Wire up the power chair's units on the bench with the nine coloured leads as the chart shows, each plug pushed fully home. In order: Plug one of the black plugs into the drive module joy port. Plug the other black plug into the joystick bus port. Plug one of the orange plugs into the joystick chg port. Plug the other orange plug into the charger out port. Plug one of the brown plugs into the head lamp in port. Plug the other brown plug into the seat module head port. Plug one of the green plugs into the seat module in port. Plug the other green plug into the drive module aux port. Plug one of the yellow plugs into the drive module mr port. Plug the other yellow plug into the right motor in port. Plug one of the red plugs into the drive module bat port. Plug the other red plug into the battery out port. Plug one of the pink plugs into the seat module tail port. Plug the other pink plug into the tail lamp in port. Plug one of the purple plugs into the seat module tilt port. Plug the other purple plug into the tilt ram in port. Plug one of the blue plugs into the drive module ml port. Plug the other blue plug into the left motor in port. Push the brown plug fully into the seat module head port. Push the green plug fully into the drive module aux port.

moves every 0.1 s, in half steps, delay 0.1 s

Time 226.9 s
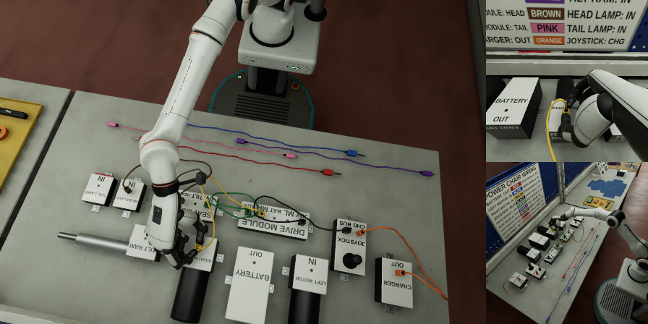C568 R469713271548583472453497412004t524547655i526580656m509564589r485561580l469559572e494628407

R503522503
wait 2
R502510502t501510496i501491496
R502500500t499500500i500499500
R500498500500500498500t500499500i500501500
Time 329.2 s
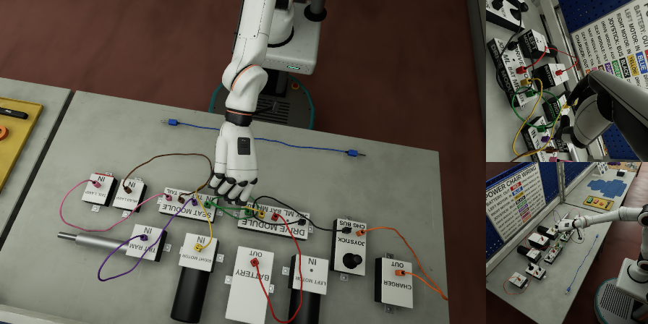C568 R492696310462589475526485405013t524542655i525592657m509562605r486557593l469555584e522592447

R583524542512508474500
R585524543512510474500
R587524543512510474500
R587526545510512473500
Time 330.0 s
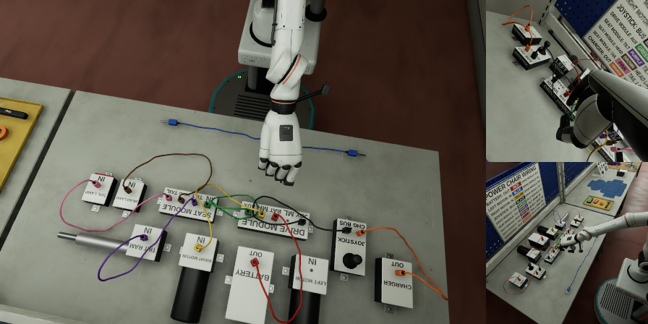C568 R531708330495600492505492400013t524542655i525592657m509562605r486557593l469555584e528589455

R587528545504512472500
R589528545501512474500
R589528545501512474500
R590528546500512471500
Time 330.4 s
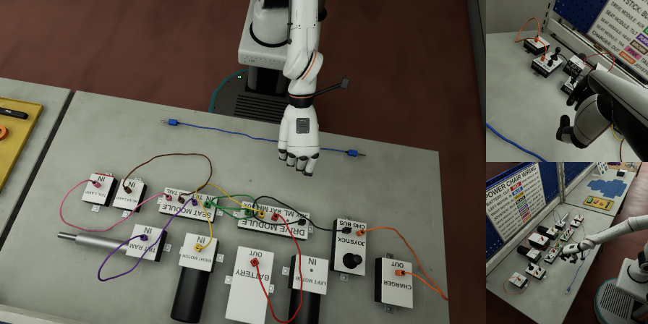C568 R551714340514599493493494400013t524542655i525592657m509562605r486557593l469555584e530589458

R590532546500510471500
R590532546500508471500
R587532543500506469500
R578530539500504469500
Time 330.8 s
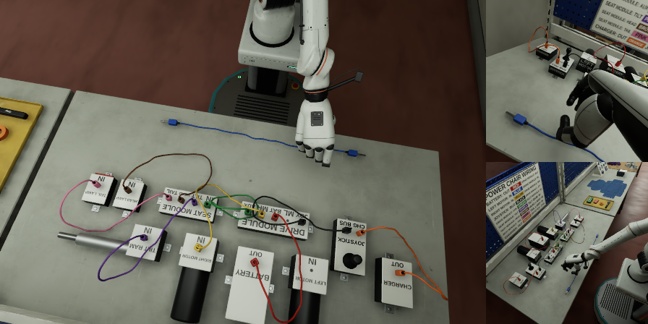C568 R570721349533594491484496401013t524542655i525592657m509562605r486557593l469555584e532589457

R562528534502502472500
R544522524503502478500
R522512513503500486500
hold
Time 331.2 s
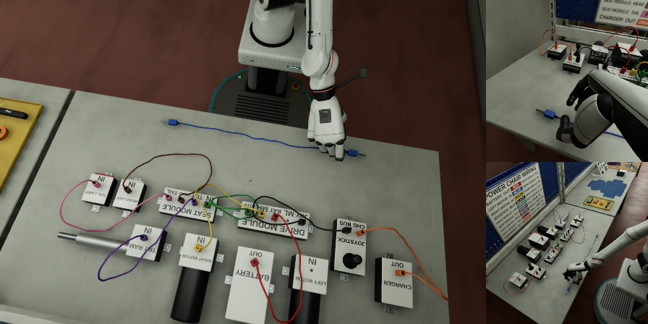C568 R583726355548587491481500402013t524542655i525592657m509562605r486557593l469555584e535590453

hold
hold
hold
hold
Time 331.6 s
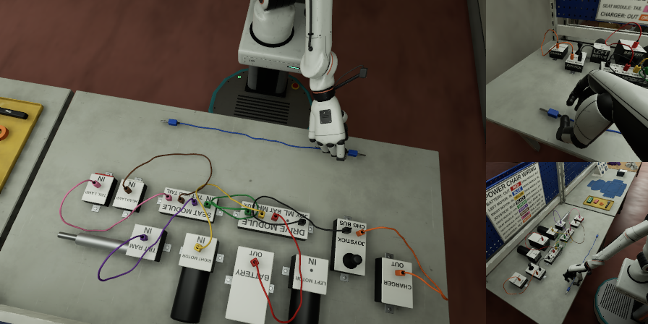C568 R583726355549587492482501402013t524542655i525592657m509562605r486557593l469555584e535590453

R496500501
hold
hold
R509502498500502502500
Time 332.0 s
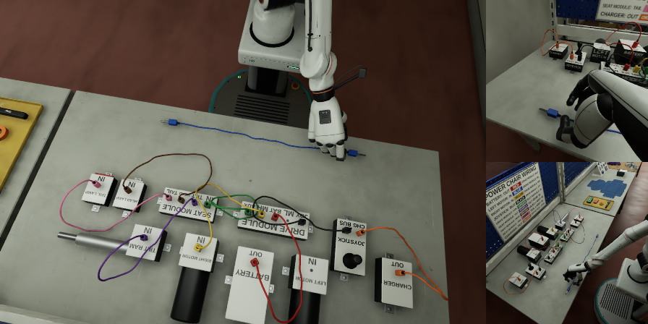C568 R583727355549587492482501402013t524542655i525592657m509562605r486557593l469555584e534590453

R520506494
R530514492500504502500
R535522491
R529530496
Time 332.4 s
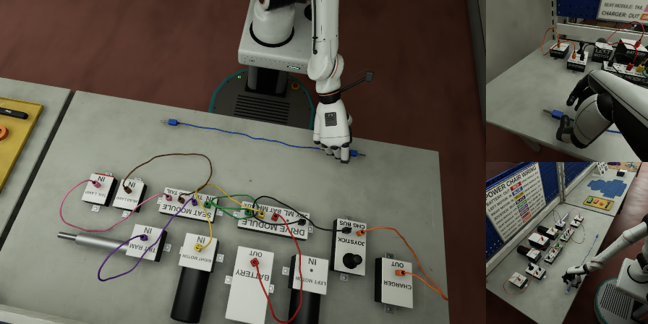C568 R589730353548587491479501402013t524542655i525592657m509562605r486557593l469555584e538592448

R519532496
R509528498
R502520500
R500510502
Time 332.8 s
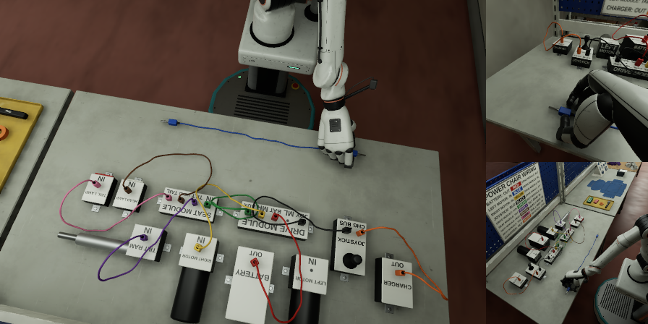C568 R591736352548587490479501402013t524542655i525592657m509562605r486557593l469555584e542594442

hold
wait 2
Rt500504500i500494500
hold
Rt500504499i501494499
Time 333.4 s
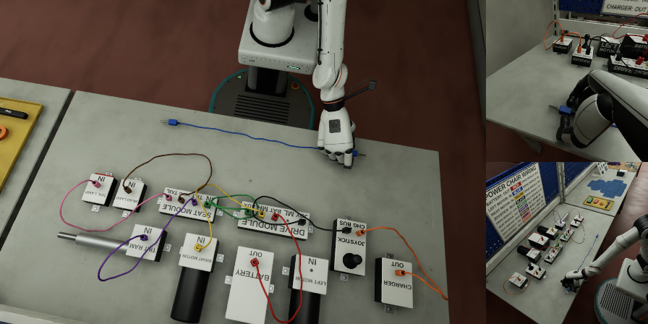C568 R592737352548587490479500402010t524544655i525589657m509562605r486557593l469555584e542595441

Rt500503499i501494499
Ri501494500
Rt500502500i500495500
Rt501503498i501495497m500500499r500500499l501500499
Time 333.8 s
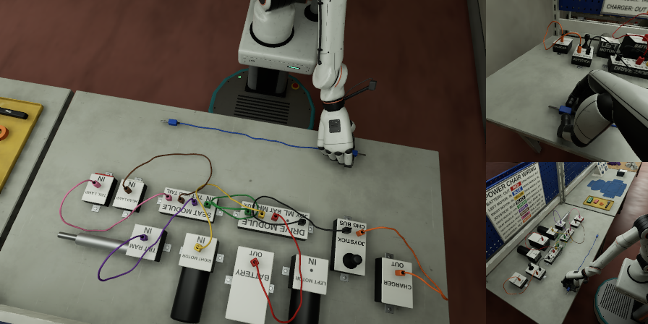C568 R592737352548587490479500402004t524547655i526583657m509562605r486557593l469555584e542595441

R498498502t502510495i502490493m500500496r500500496l501501496
Rt502515492i503486491m500500495
Rm500500495r500500496l501501496
Rt502516493i503485492m500500496r500500496l501501497
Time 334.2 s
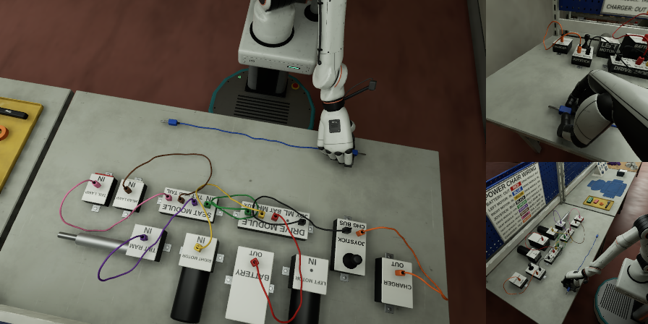C568 R591737352548587490479500402002t525548653i526582656m509562601r486557590l470556581e542595441

Rm500500496r499500496l501501497
Rm500500496r499501496l500501497
Rm500500496r500501496l500500497
Rm500500496r500501496l500501497
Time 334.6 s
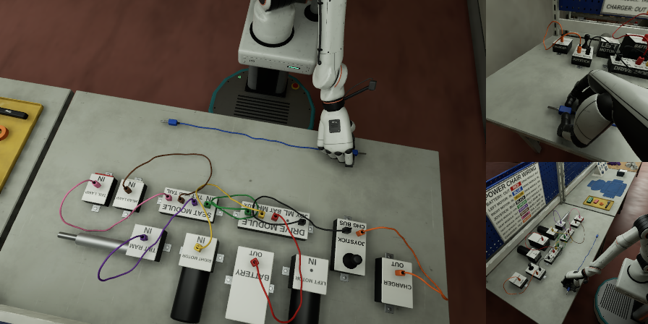C568 R591737352548587490479500402002t525548653i527582656m509562595r486558585l470558577e542595441

R500488502498500500500m500500496r500501496l500501497
R503472503497500497500
R507454504493498494500m500501497r499502498l500501498
R514440501489498494500
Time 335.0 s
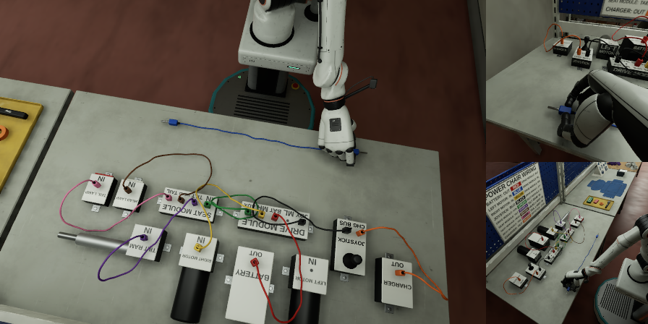C568 R592733352549586489479499402002t525548653i527582656m509562591r486558581l469559573e540593445

R531448496495492497500
R555472491507482504500m500501499r500502499
R559484484516480512500
R544478477516484520500
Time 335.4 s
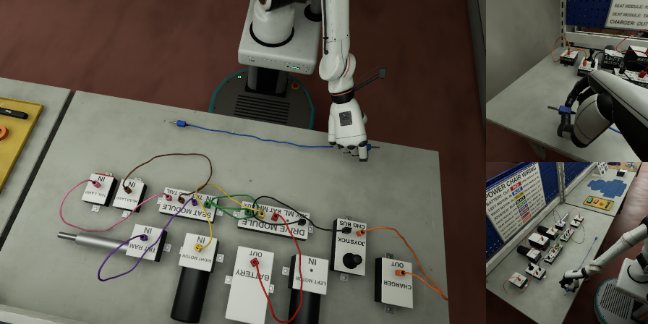C568 R601724351549587493488499401003t525548653i527582656m509563589r486561580l469559572e541592448

R521472476514490519500
R499474484509496516500
R484478488501502513500
R480478488500504510500
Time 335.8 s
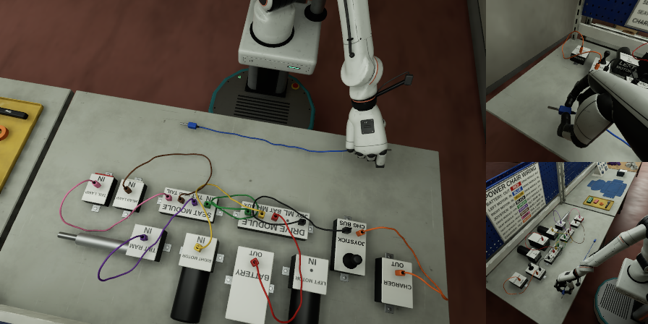C568 R604720347538592504494507400003t525548653i527582656m509564589r486561579l469559572e541592448

R481478486500504510500
R477474483501504516500
R466464476499504526500
R458454469495504532500
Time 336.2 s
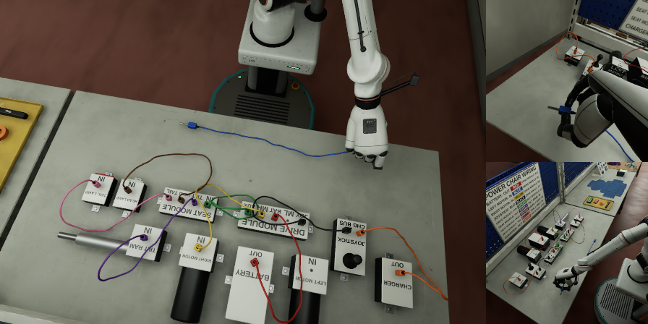C568 R599715343527596504490507401003t525548653i527582656m509564589r486561579l469559572e541592449

R452452467494504536500
R452452465494502538500
R452454465494500536500
R452460467494498536500
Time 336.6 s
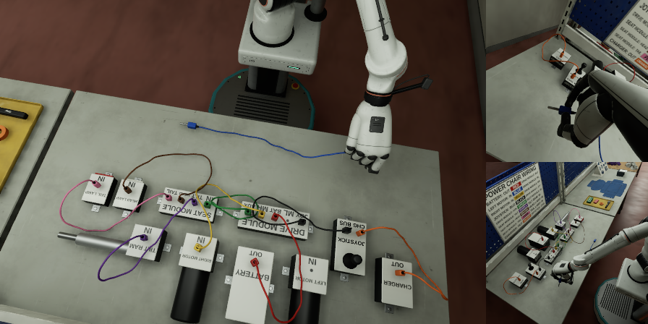C568 R587705335502600500487500401003t525549653i527582656m509564589r486561579l469559572e542592449

R452460467496496538500
R452462467498492538500
R452466467498490536500
R450468467498490536500
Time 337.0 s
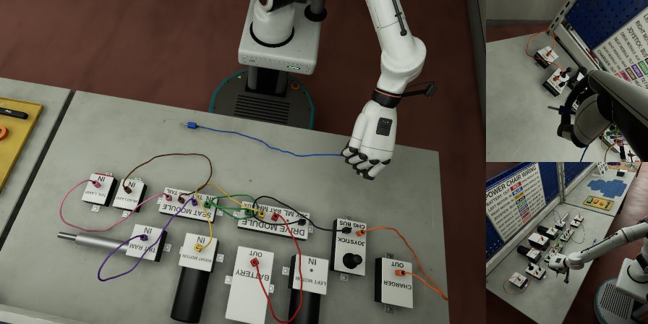C568 R575697327476597497493495400003t525548653i527582656m509564589r486561579l469559572e543593446

R450472467500490537500
R448476464500490537500
R445480462498490536500
R444484464496490536500
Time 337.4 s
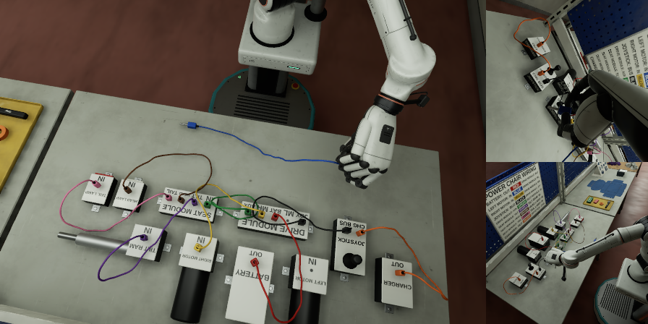C568 R563690319451587495502495400003t525548653i527582656m509564589r486561579l469559572e545595441

R444486464494490536500
R445490462494492536500
R445496462493494535500
R445502460489496532500
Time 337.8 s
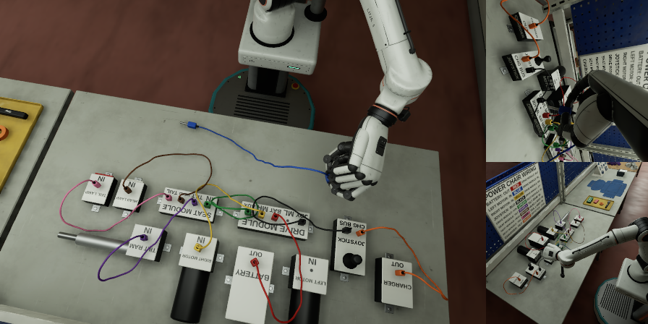C568 R549687310431572489509494401003t525548653i527582656m509564589r486561579l469559572e546598435

R443506459486500530500
R445514462484502527500
R448526464487504524500
R456542468490506518500
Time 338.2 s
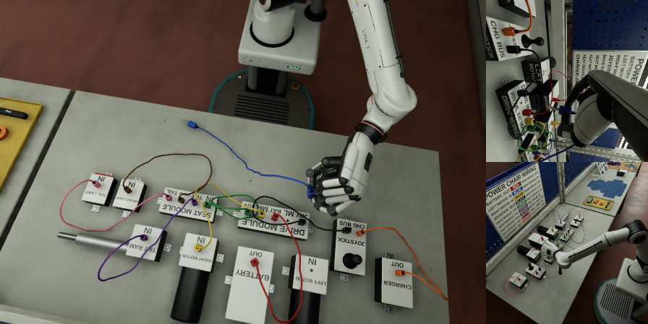C568 R537688300418554484510486401003t525548653i527582656m509564589r486561579l469559572e548604426

R470556477498504512500t503516494i501484492
R482566488505502507500
R491568496509500506500
R498560500507500504500
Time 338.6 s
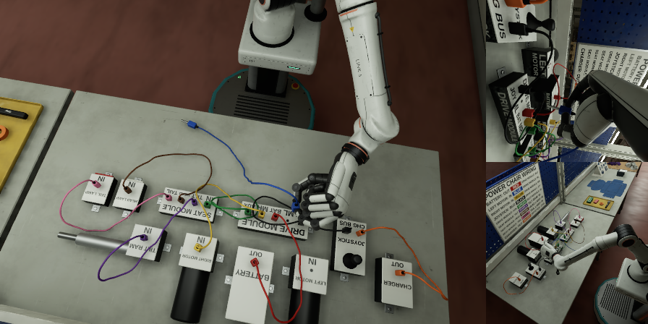C568 R531701296413548487508487401003t525548654i526582656m509564589r486561579l469559572e550612417

R500546502505498503500
R499528504504498501500
R497512503
R498500502500500500500
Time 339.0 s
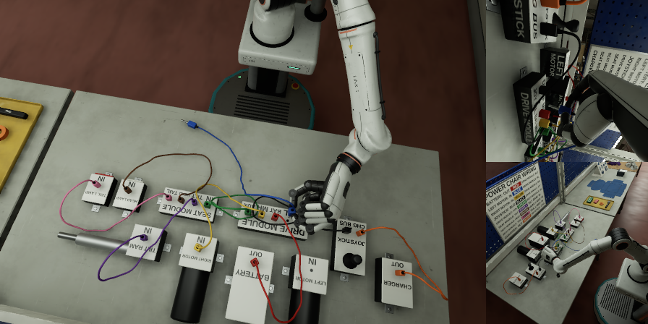C568 R530709296412547489509492401003t526548654i526582657m509564589r486561579l469559572e551615414

hold
hold
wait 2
R499498504
hold
